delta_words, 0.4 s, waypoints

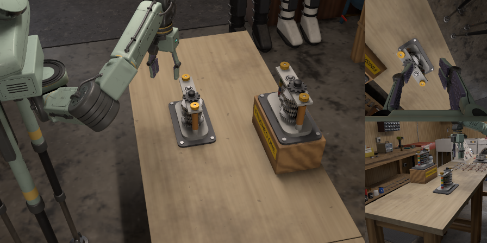R -87 800 1103, 0 100 0, -94 0 34, 60. Base. Camera 1054, -3 68 74, 100 4 0

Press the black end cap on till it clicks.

done
